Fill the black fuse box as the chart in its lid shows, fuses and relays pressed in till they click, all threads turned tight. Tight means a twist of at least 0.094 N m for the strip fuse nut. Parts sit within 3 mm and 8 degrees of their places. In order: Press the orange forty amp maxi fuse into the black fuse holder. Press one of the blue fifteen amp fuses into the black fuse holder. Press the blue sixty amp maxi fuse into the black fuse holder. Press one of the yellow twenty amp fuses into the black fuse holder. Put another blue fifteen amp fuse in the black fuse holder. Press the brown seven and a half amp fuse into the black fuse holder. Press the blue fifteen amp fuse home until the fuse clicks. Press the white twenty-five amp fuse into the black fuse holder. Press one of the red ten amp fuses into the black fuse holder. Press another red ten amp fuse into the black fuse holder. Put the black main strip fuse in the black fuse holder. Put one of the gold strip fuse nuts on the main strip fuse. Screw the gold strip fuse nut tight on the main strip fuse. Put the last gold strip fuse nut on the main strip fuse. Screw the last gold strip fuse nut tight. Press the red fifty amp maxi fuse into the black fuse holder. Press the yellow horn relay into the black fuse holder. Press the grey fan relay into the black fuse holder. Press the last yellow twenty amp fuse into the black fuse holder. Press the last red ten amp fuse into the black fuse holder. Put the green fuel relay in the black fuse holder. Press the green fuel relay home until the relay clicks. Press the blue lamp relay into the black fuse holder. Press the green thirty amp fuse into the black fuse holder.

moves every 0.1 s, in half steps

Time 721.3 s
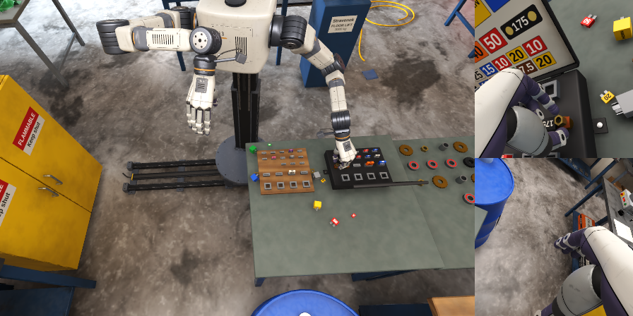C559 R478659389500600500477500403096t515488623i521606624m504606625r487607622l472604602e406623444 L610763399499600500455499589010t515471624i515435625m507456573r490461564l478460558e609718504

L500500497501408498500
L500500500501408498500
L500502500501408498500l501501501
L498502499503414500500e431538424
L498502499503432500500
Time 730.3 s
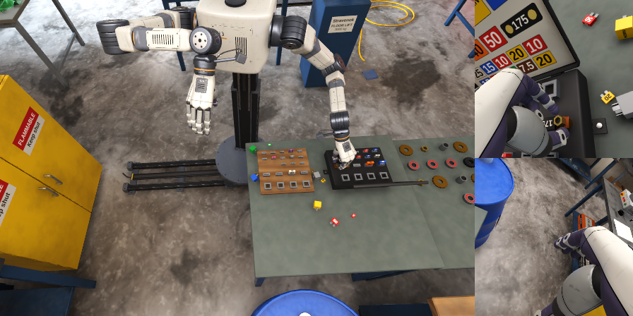C559 R478659389500600500477500403096t515488623i521606624m504606625r487607622l472604602e406623444 L610764399499600501452499588009t515471624i515435625m506457571r490460565l478461559e612715504

L500500500500406500500m500500502
L500500500501408498500m500500502
L500500500501408498500m500500502
L500502500501410498500
L500502500503424500500e442528429
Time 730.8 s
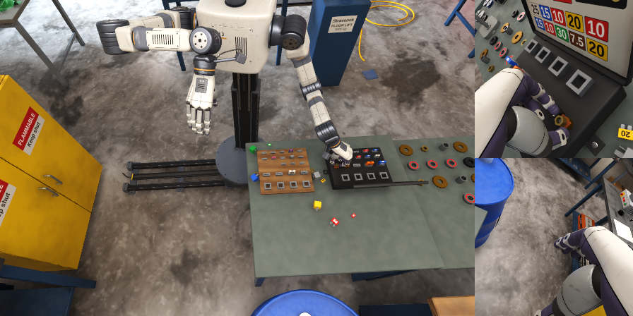C559 R478659389500600500477500403096t515488623i521606624m504606625r487607622l472604602e406623444 L610764399499600499403499524009t515471624i515436625m506457574r490460566l478461559e588733489

L500502500503444500500
L500502500503470500500
L500502500501490498500
L502500501
hold
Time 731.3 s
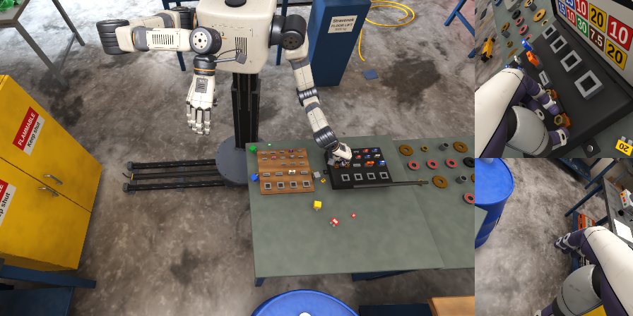C559 R478659389500600500477500403096t515488623i521606624m504606625r487607622l472604602e406623444 L610764399500600500400500505009t515471624i515436625m506457574r490460566l478461559e583735482

hold
hold
L501504498500496500500
L501506498500492500500t500495500i501504500
hold
Li500504500
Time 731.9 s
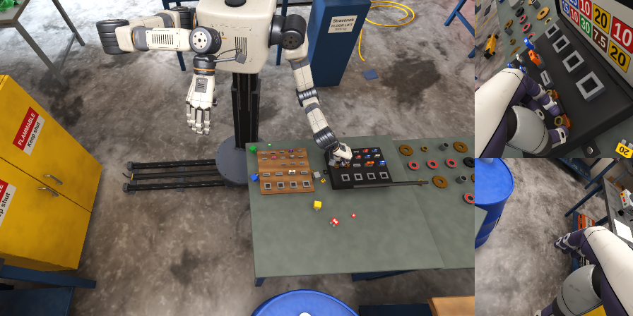C559 R477659389500600500477500403096t515488623i521606624m504606625r487607622l472604602e406623444 L610764399500600500400500501005t515467624i516437625m506457574r490460566l478461559e582736481

L498506499502502501500t499496500i500505500
L498506499502506501500t499501500i500505500
L500506500502526501500t500501500i501506500
L500506500502550501500i501507500
L500506500500572503500t501496499i501504499e557476566
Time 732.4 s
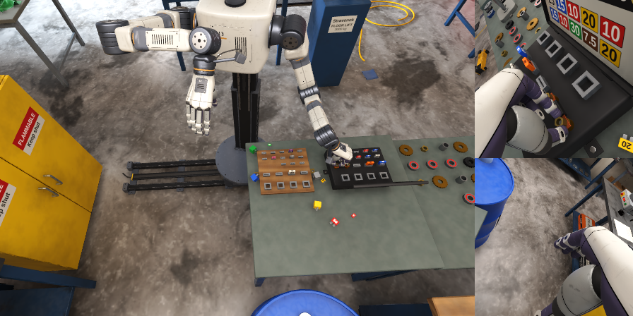C559 R477659389500600500477500403096t515488623i521606624m504606625r487607622l472604602e406623444 L611764399501600501402501519003t515468625i516442626m506457574r490460566l478461559e586734485

L497508500500586503500t501488497i502509496m500500498r500500498l501500499
L497508500500594503500t501482494i503515493m500500497r500500497l501500497e584446575
L497506500502596501500t501481493i503516493m500500497e591432565
L497506500499596502500t501482494m500500497r500500497l501500497
L497504500499596502500m500500497r500500497l501499498
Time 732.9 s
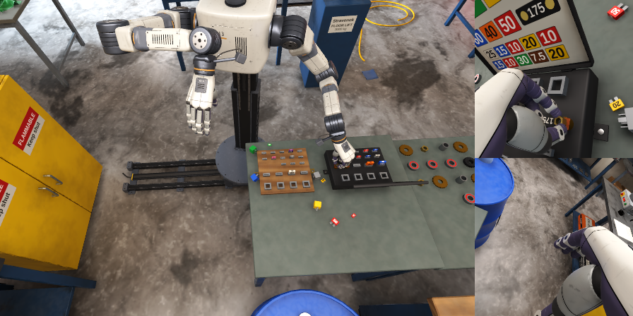C559 R477659389500600500477500403096t515488623i521606624m504606625r487607622l472604602e406623444 L611764399501600501447500585000t514465624i517443625m506457570r490460563l479461556e608720502

L499504502499596502500m500500497l501499498
L499504502500594503500t504484495m500500497r500500497l500500498
L499504502502586501500
L499504502502578501500m500500497r500499497l500500498
L499504502500568503500
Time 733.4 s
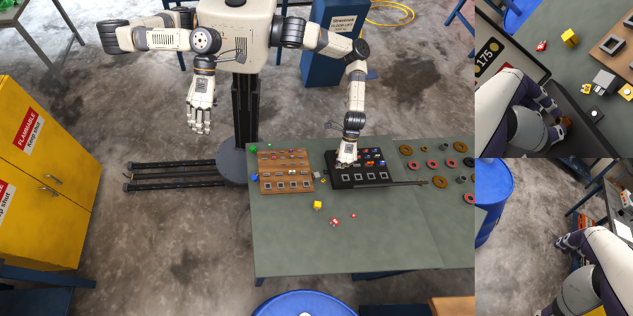C559 R478659389500600500477500403096t515488623i521606624m504606625r487607622l472604602e406623444 L610764399501600501525499597000t514465624i517442625m507457566r491459559l479461553e631690498

L500504503499558502500
L500504503500542500500m500499498r499499498l500499499
L500504500500524500500
Lt501491497i501509497m500500499r500500499
Lt500499500i500501500m500501501r501501501l500501501
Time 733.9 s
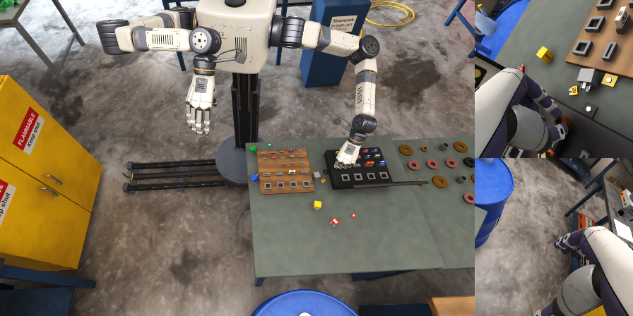C559 R477659389500600500477500403096t515488623i521606624m504606625r487607622l472604602e406623444 L610764399501600500554499584001t516465624i517442625m507456563r490458556l479459552e634684492

L500504503500498500500t500502500i500498500
Lt500504500i500496500r500500501
L499504502502486501500t500505500i500496500
L500502500502466501500
L499498502500448500500i499498500m500500502r500500502l501500502e489522532
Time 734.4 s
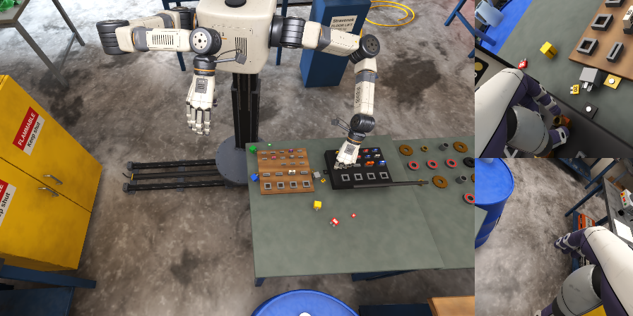C559 R478659389500600500477500403096t515488623i521606624m504606625r487607622l472604602e406623444 L611765399501600501543499590008t516470624i516437626m507457564r491459558l478460553e634684494

L499498502497436500500m500502504r500502503l501501502e464572553
L498498499497430500500m500500506r500501505l500501505
L500496497500422500500t499500500i499499500
L501496498501414498500m500499503r499499503l500500502
L501498498501406498500m500500502r499500503l501500502
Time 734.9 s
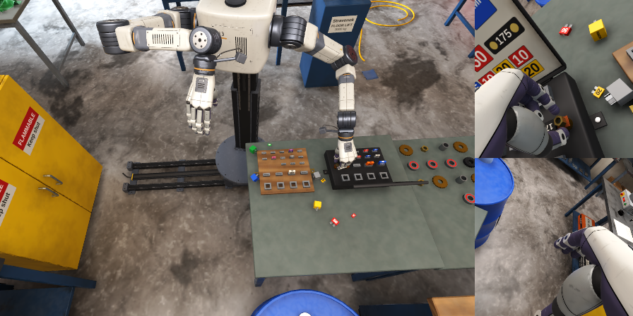C559 R478659389500600500477500403096t515488623i521606624m504606625r487607622l472604602e406623444 L610764399500600501478499597009t515471624i515436626m507457571r490460563l478462558e619707504

L501500498500408500500m500500502
L498500499500408500500m499500502r500500502
L499500502501408498500m499500502l500499501
L500500500501408498500m500499502
L501502498501410498500
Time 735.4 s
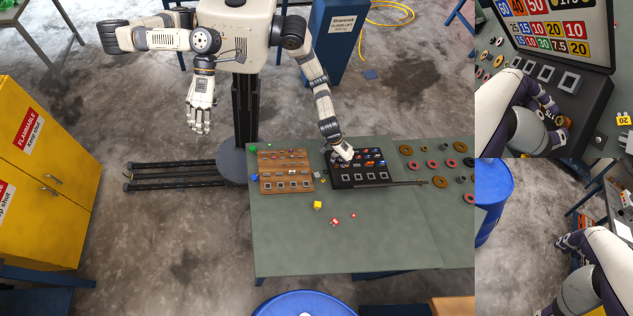C559 R478659389500600500477500403096t515488623i521606624m504606625r487607622l472604602e406623444 L611763399499600499412499547009t515471624i515435626m506457573r490460566l479461560e595730494

L498502499503422500500
L498502499503442500500
L500502500503468500500
L502502501501488498500
hold
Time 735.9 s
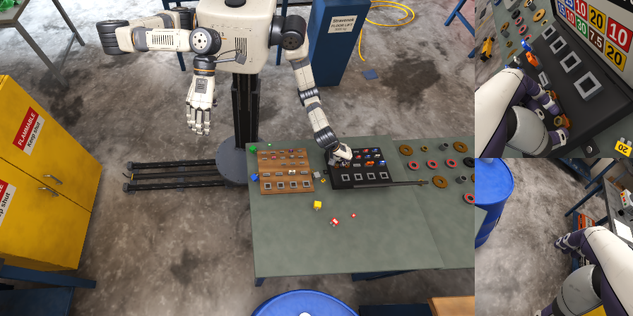C559 R477659389500600500477500403096t515488623i521606624m504606625r487607622l472604602e406623444 L610764399499600500400499504010t515471624i515435626m507456574r490460566l479461560e584735482

hold
L499504502503498500500
L499506502503494500500t500495500i501506500
hold
Lt500495500i501507500
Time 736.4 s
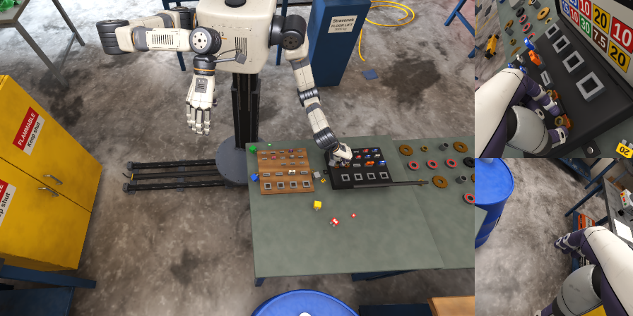C559 R477659389500600500477500403096t515488623i521606624m504606625r487607622l472604602e406623444 L610764399500600501400500501005t515467624i515438626m507456574r490460566l479461560e584735481

L499508502499502502500t500495500i501508499
L497508500499506502500t500501500i501508500
L497508500502526501500i501508499e525490526
L498508499502550501500t500493498i501509497m500500499l500500499
L500508500502572501500t501486496i502514494m500500497r500500497l500500497
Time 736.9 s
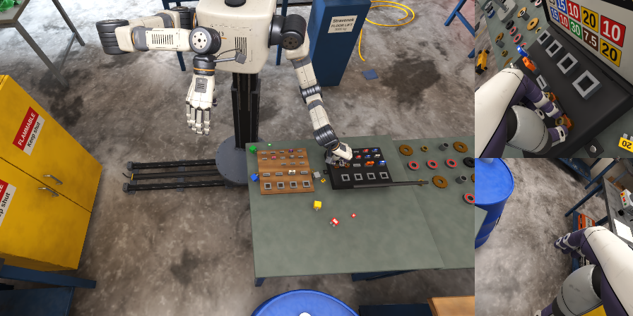C559 R477659389500600500477500403096t515488623i521606624m504606625r487607622l472604602e406623444 L611764399501600500402501519002t515467625i516443627m507456574r490460566l479461560e589733486

L496506502502586501500t502480493i503518491
L494508501502594501500i503517492m500500497r500500497l501500497e582444573
L497508500500596503500t502480494i504520492m500500497r500500497l501499498e591430565
L497506500500596503500m500500497l501499498e593416551
L496506502500596503500m500500497r500500497l500499498
